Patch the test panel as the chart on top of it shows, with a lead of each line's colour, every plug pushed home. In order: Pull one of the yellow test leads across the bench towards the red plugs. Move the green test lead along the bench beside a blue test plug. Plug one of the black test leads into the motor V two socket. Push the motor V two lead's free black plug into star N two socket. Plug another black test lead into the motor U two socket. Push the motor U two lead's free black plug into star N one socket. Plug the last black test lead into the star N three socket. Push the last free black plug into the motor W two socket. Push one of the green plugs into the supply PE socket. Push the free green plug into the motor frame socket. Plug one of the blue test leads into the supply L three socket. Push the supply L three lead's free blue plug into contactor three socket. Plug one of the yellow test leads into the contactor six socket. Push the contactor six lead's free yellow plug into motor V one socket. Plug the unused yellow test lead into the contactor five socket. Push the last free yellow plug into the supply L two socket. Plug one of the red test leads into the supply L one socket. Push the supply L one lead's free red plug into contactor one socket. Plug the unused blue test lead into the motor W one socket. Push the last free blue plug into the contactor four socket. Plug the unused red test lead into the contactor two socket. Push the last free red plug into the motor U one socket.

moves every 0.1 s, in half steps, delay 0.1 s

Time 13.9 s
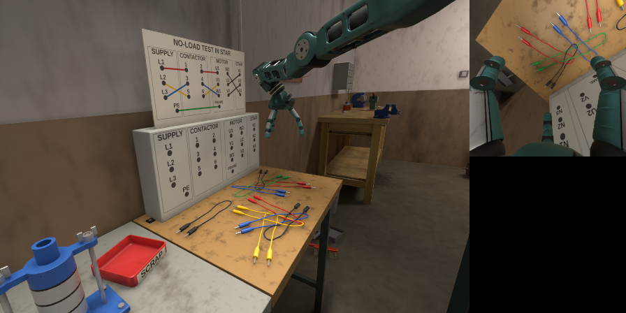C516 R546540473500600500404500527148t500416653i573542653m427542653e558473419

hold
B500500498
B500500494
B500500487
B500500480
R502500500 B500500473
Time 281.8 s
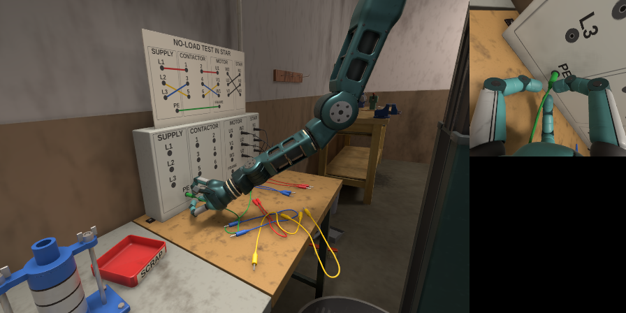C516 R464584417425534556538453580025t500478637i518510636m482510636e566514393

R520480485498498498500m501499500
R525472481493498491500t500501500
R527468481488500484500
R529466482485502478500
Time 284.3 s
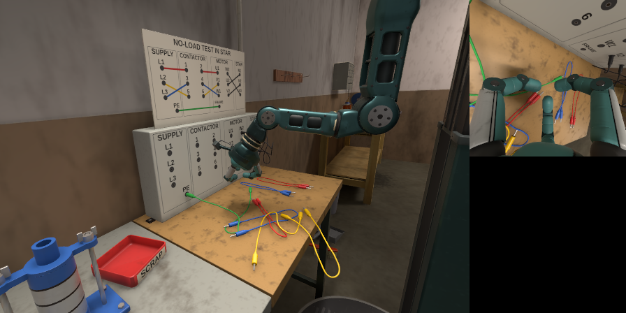C516 R505571433490580559578470554024t500479636i518510636m482510636e588517391

R540544562486550498500
R528550544488538498500
R517544525494524501500
R507528509498510502500
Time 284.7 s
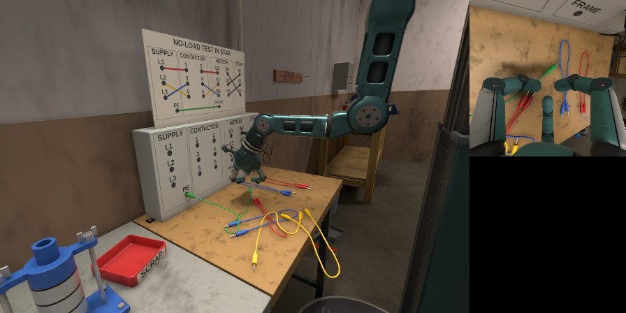C516 R511579442506585552590473535024t500479636i518510636m482510636e584517392

R502510502500504500500
hold
hold
hold
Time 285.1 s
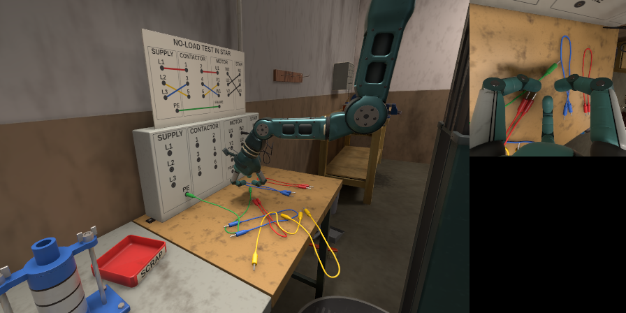C516 R512582443507585552591473531024t500479636i518510636m482510636e583517393

R502512516500498500500
R506524531500496500500
R507530539
R507530539500496500500
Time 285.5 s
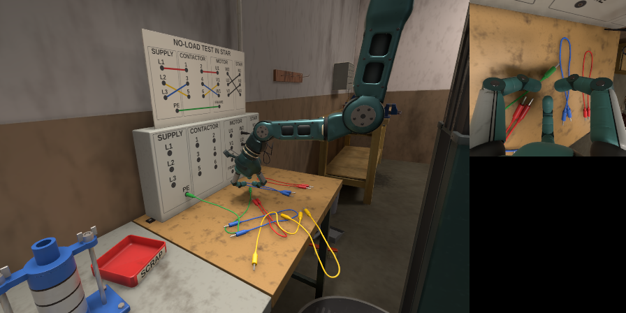C516 R512585447506585552590473533024t500479636i518510636m482510636e583517393

R507528539
R505528537
R504528527500498500500
R502528512
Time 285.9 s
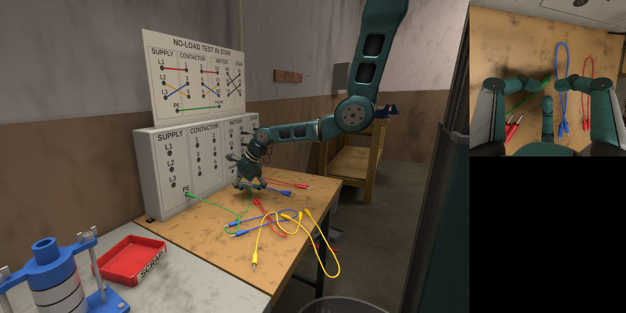C516 R513591455506585552590473535024t500479636i518510636m482510636e579517397

R501524504
R500520500t500502500i498499500m502499500
R500514500t500505500i496498500m504498500
R498510500i496498500
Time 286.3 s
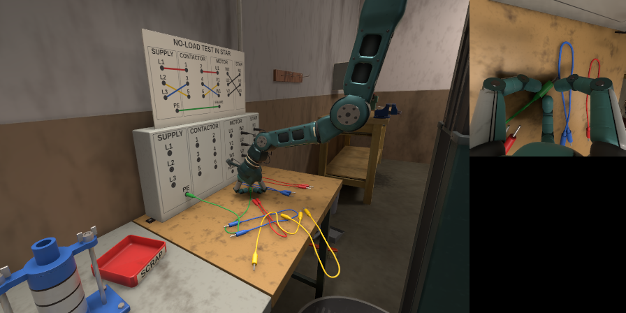C516 R513595455505585552590473535022t500481636i517510636m483510636e577516398

R502508500500500500500t500504500i496498500m504498500
R502508500t500504501i496497500m504498501
Ri496498500
Rt500498500i496497500m499500500
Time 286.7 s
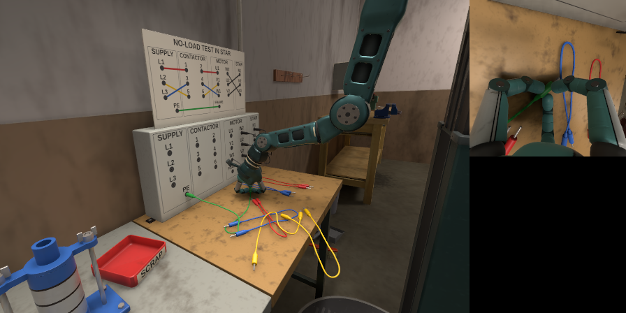C516 R513596455505585552590473535012t500486637i513507637m487508636e577516398

Rt500501499i499499499m501499499
Rt500503498i497498498m504498497
Rt500504498i497498497
hold
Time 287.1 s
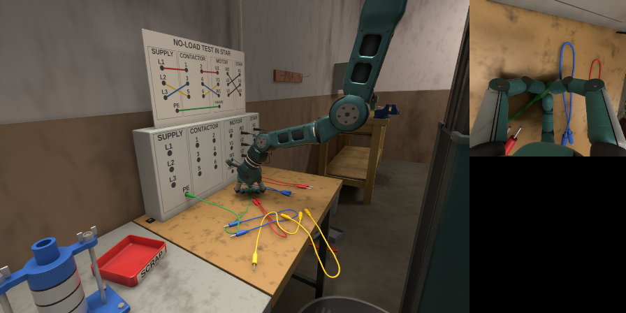C516 R513596455505585552590473535010t500486636i510506635m487507636e577516398

Ri497498499m505497497
Rt500504497m506497496
R502498500i498499500m506496496
R502490500
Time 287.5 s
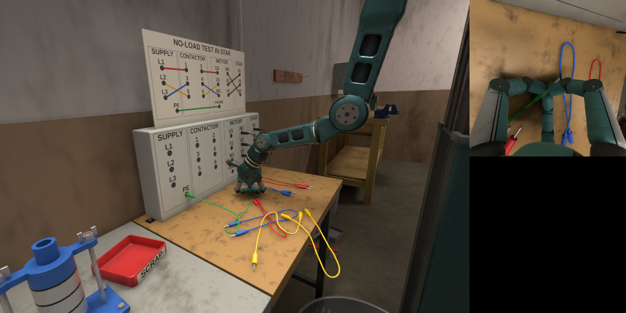C516 R513596455505585552590473535009t500486636i508505634m487507636e577516398

R500480500i500500501
R500470500t500503498i501501502m505497497
R500456500502496500500
R501442504502488500500m505496496
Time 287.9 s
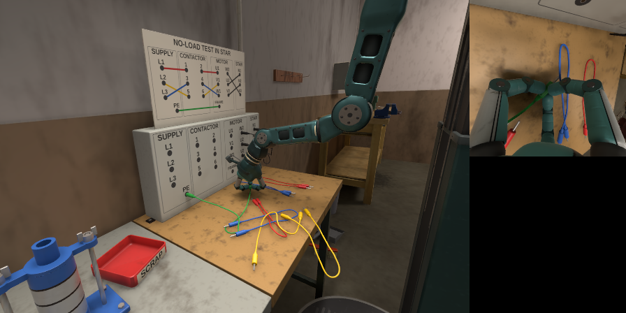C516 R513591455505585552590473535009t500486636i508505634m487507636e578517397

R500438512504468501500
R502446518506448501500
R501466524508436501500t500504497i499500499m506496495
R498482528510434501500i499500500m505496496
